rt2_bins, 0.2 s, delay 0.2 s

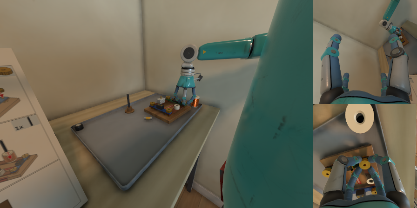R 324 -530 53, 0 0 -100, -38 93 0, 25, tips 0 -19 122, 19 0 123, 0 19 122, -19 0 122. L 339 -20 424, 28 -96 -7, -92 -25 -29, 126, tips 0 73 123, 73 0 123, 0 -73 123, -73 0 123. Base. Head -51 24. Camera 134 -72 251, 57 -71 -41, -78 -62 0

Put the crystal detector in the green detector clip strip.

0 141 152 147 148 119 119 201 128 126 129 130 128 128 128 130 129 126 128 129 128 128 128 128 128 128 0 128 128 128 128 128 128 128 128 128 128 128 128 128 128 128 128 128
